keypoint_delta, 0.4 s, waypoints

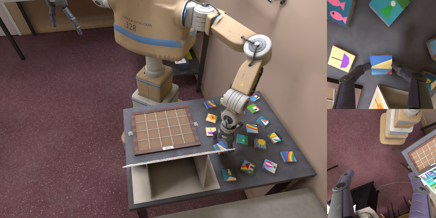R -415 426 835, 0 100 0, 88 0 -47, 126, tips 0 -74 146, 0 74 147. L 259 843 502, 1 100 0, 49 0 -87, 46, tips 0 31 146, 0 -31 146. Base. Camera 860, -1 75 66, 100 1 0

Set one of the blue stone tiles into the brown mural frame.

R500500500500500500500500500 L495480506489500510509501487t500488497i500517496 B500500500
